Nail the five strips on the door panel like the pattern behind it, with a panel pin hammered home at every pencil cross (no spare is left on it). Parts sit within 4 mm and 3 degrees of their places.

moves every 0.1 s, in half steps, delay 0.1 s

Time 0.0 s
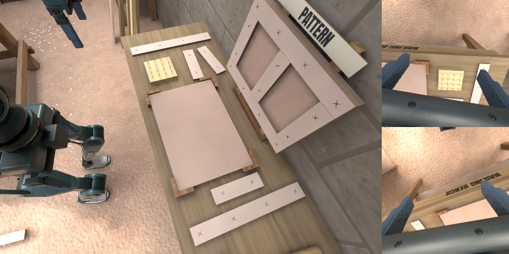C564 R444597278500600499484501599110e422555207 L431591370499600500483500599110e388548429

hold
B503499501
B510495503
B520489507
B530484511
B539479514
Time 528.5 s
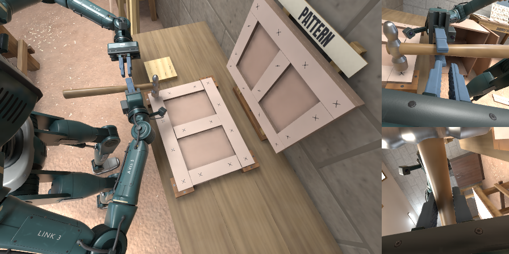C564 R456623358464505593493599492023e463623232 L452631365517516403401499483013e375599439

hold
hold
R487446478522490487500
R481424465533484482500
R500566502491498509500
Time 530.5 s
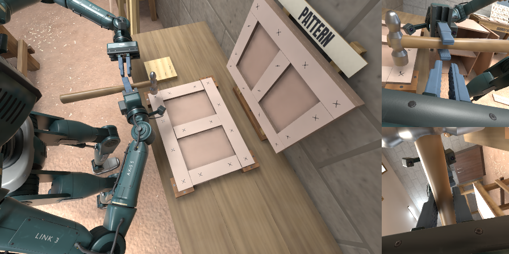C564 R455631358461504592490599491024e459628233 L452632365517516403402499483013e375599439

R494464487509498493500
R513654534462512523500
R504544513491502509500
R485350466536488473500
R494464487505498493500
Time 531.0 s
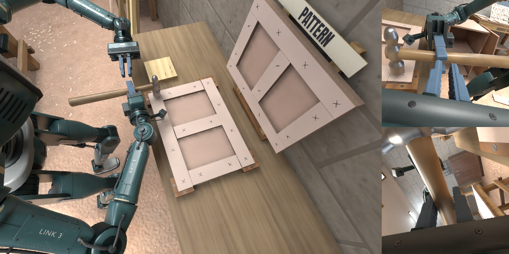C564 R454618354458497591497600502023e459627231 L452631365517516403401499483013e375599439

R513656534460512523500
R505544511491502507500
R483354465538488473500
R494464487507498493500
R515654534460512525500
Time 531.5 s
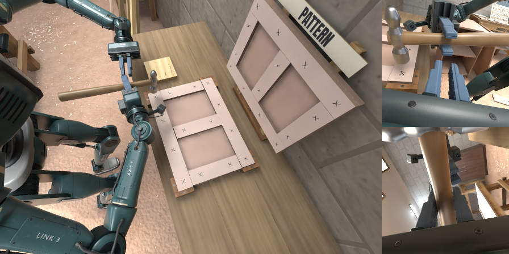C564 R454616354458497591500600503023e460626231 L452631365517516403401500483013e375599439

R505544511491502509500
R483354465536488473500
R494460487507496491500
R515652536460514523500
R512592532469512516500
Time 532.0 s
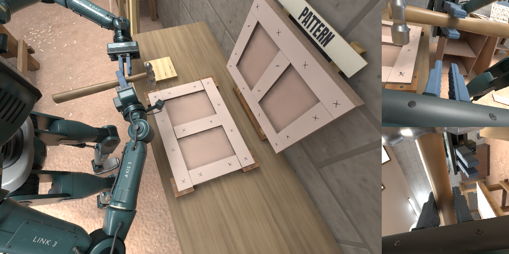C564 R455634358463508592489599487023e460628233 L452632365517516403402499483013e375599439

R494414499504500486500
R490394486512496484500
R495452495
hold
hold
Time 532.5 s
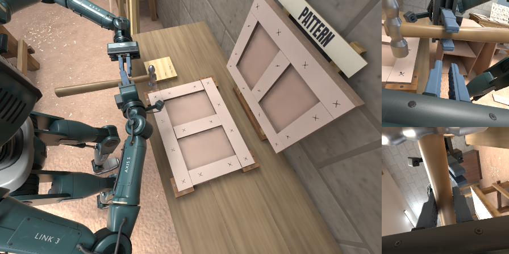C564 R454621358463507593495599490023e464621232 L452632365517516403401499483013e375599439

R493446475521492491500
R490428458532488488500
R506570497492502511500
R520698541453516532500
R505546511491504509500
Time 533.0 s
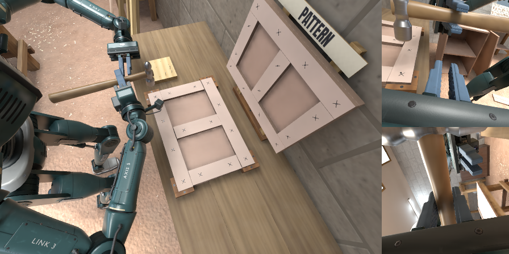C564 R455628355462505592491599491023e460627233 L452631365517517403401499483013e375599439

R485350464538490473500
R495466489505498493500
R513654536460510523500
R505544511493502509500
R483350463538488473500
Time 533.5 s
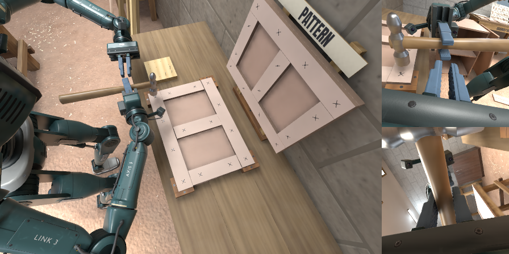C564 R456635358463508593487598486024e459627232 L452632365517516403402499483013e375599439

R496464487505498493500
R515654536460512523500
R506548513489502507500
R483350465538488475500
R494460487507498495500
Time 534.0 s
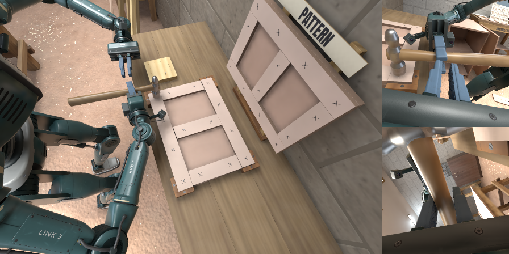C564 R455625356461503592492599494024e460625230 L452632365517516403401499483013e375599439

R513652534462512523500
R505548511491502509500
R483348463538488473500
R494462487507498493500e499496492
R515654536460512523500
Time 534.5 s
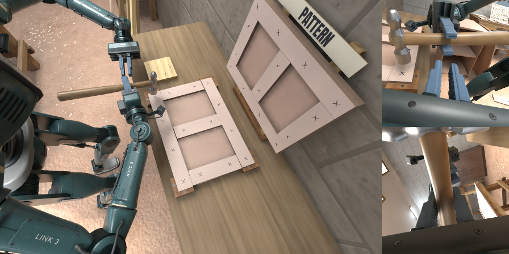C564 R454616353459498591498600502023e460625230 L452631365517516403401500483013e375599439

R506546513491502507500
R485348464540488473500
R494464487507498493500
R513654534460512523500
R505544511491502507500
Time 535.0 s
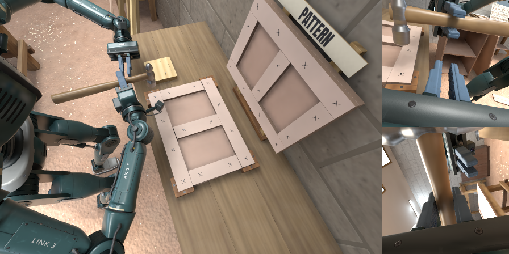C564 R455628355462505592492599491023e460627232 L452631365517517403401500483013e375599439

R483350463540488475500
R493464489509498493500
R515656536460512525500
R507544511491502507500
R483350463538488475500
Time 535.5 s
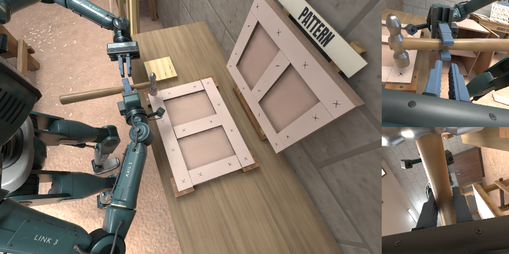C564 R456636358464509593487598485024e459627232 L452632365517516403402499483013e375599439

R492458487509496493500
R513658538458512524500
R511590534472512514500
R492416499507502481500
R486396484511498481500
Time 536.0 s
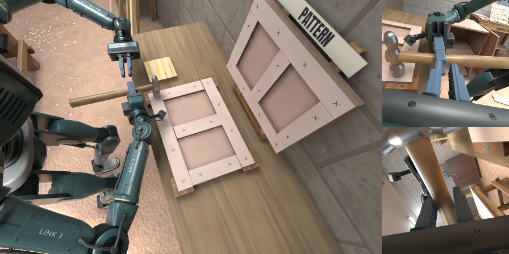C564 R455627358465509593492599487023e463622232 L452632365517516403401499483013e375599439

R495454493
R500494500502498498500
hold
hold
R495448477521492493500
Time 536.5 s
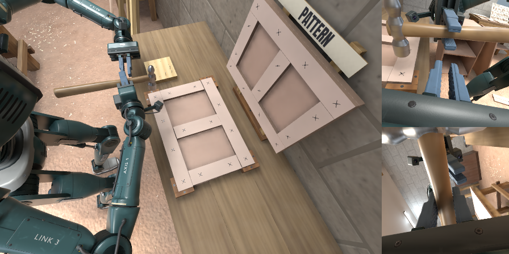C564 R454621357464509593496599489023e465620231 L452631365517516403401499483013e375599439

R491430462531488492500
R506570499492502515500
R520698541453514534500
R505550511489502509500
R483348463538490473500
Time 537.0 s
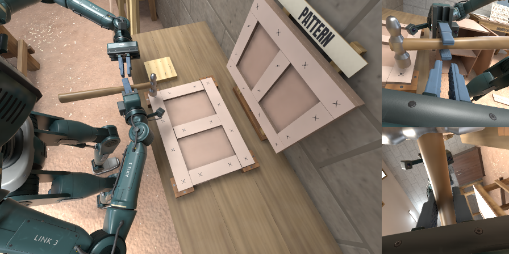C564 R455631357463506593488599488024e460627232 L452632365517516403402499483013e375599439

R493464489507498493500
R515652536462510523500
R504546513491502509500
R483350463538490475500
R494462487507498493500
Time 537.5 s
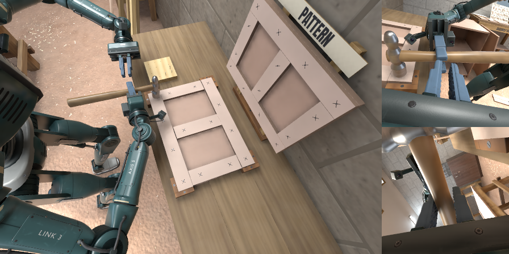C564 R455626355462503592490599492024e460625229 L452632365517516403401499483013e375599439

R515652534462510523500
R504542513491502509500
R483346463538490473500
R494462487507498493500
R515652534463510521500
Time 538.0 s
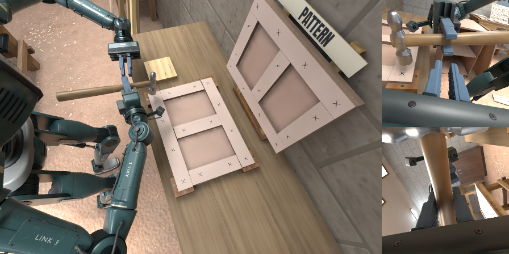C564 R453616353461499592496600499023e461624229 L452631365517516403401500483013e375599439

R505540511493502507500
R483346463538490473500
R494458487507496493500
R515654534460510523500
R505544511491502509500
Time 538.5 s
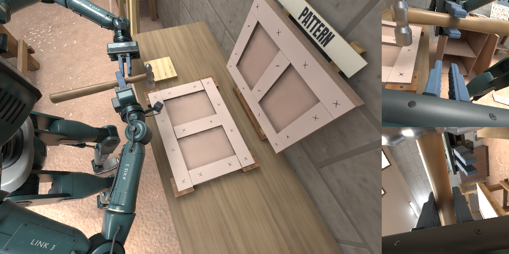C564 R455635357463509593485598485023e460626232 L452632365517516403402499483013e375599439

R483346463540490473500
R494460487507498493500
R515650534461510521500
R506542513491502507500
R485348464540490473500
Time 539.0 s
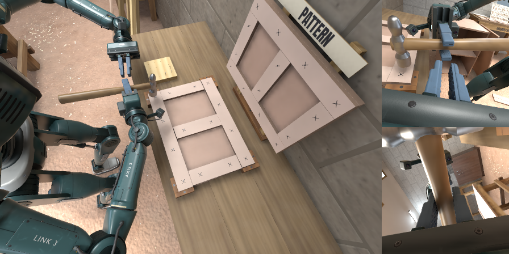C564 R455632357463507593488599488024e460626232 L452632365517516403402499483013e375599439

R494462487507498493500
R513652534460510523500e502514531
R506546513489502507500e495512509
R483348463540490473500e494490473
R494462487509498493500e501492490
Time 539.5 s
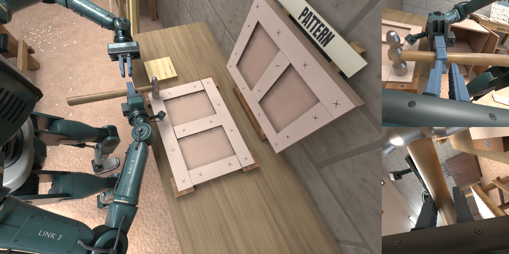C564 R454619353461500592494600498023e460625229 L452631365517516403401499483013e375599439

R515654534460510523500e504512531
R505540511491502507500
R483346463538490473500
R493462489507498493500
R515650534462510523500
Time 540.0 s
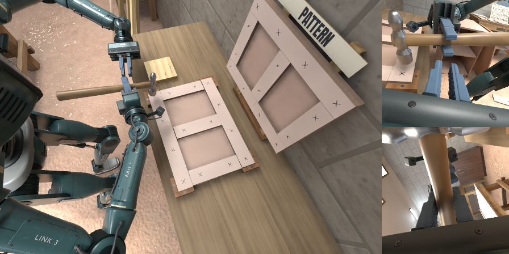C564 R454622354462503592494600495023e460624229 L452631365517517403401500483013e375599439

R507542511493502509500
R483346463538490473500
R492458487507498493500
R515656538458512522500
R510590532472510510500
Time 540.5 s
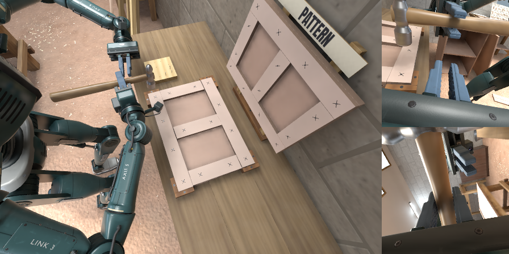C564 R455635357464510593485598484023e460626232 L452632365517516403402499483013e375599439

R488412496508500475500
R484390484513498478500
R495454493508498487500
hold
hold
